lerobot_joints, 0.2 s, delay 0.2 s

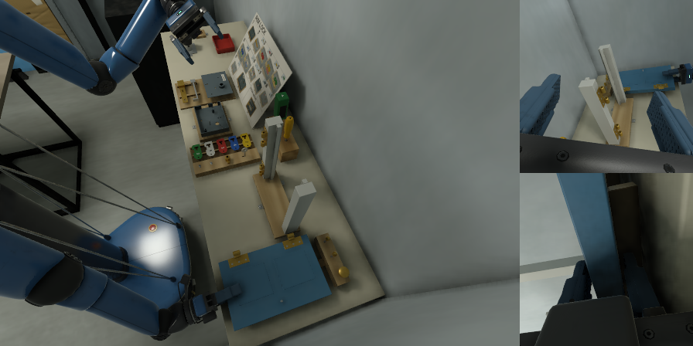R joints 48 3 36 121 -67 -58, 455 -368 39, 100 7 0, 0 0 -100, 38. L joints 25 21 103 87 -104 95, 541 193 449, 25 -95 -18, -88 -15 -46, 94. Torso joints 806. Base. Camera 470 -450 862, 19 47 -86, 95 -32 3
{"right_j1.pos": 47.9, "right_j2.pos": 3.1, "right_j3.pos": 35.8, "right_j4.pos": 121.4, "right_j5.pos": -67.3, "right_j6.pos": -57.8, "right_grip.pos": 40, "left_j1.pos": 25.1, "left_j2.pos": 20.6, "left_j3.pos": 103.2, "left_j4.pos": 86.9, "left_j5.pos": -104.2, "left_j6.pos": 94.9, "left_grip.pos": 100, "t1.pos": 805.7, "forward.pos": 0.0, "left.pos": 0.0, "turn_left.pos": 0.0}

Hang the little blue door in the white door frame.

{"right_j1.pos": 47.8, "right_j2.pos": 3.0, "right_j3.pos": 35.9, "right_j4.pos": 121.5, "right_j5.pos": -67.3, "right_j6.pos": -57.8, "right_grip.pos": 2, "left_j1.pos": 25.2, "left_j2.pos": 20.6, "left_j3.pos": 103.3, "left_j4.pos": 87.0, "left_j5.pos": -104.2, "left_j6.pos": 94.9, "left_grip.pos": 100, "t1.pos": 805.7, "forward.pos": -0.1, "left.pos": 0.1, "turn_left.pos": 0.0}
